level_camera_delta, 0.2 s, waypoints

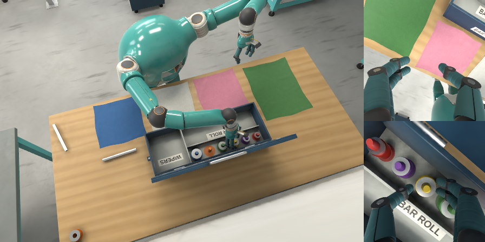R 252 1140 369, 28 94 -18, -51 -1 -86, 46, tips 0 -31 145, 12 32 147, -12 32 147. L 298 966 760, 13 98 -13, -76 1 -65, 58, tips 0 38 145, 12 -37 147, -12 -37 147. Base. Camera 1180, -2 92 39, 100 2 0

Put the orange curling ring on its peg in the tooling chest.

R500499500500500500501t500499500i500500500m500500500 L500500500500500500499t500500500i500500500m500500500 B500500500
